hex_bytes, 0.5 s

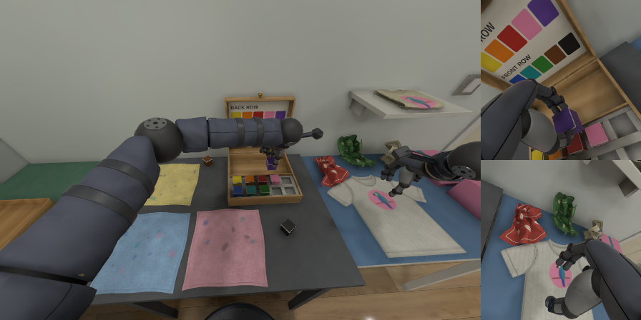R 468 396 325, 0 100 0, 37 0 93, 51, tips 14 14 124, 24 80 125, 6 81 125, -9 40 66, -22 39 59. L 126 426 473, -1 100 0, 15 0 -99, 31, tips 14 -23 124, 24 -69 126, 6 -70 125, -10 -42 56, -22 -42 51. Base. Head 5 42. Camera 1368, 0 67 74, 100 0 0

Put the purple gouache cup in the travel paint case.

800800800800800800768800800800800800800800800800800800800800800800B2B92192280A80490CD3D800800800800800800800800800800800800800800800800800800800800
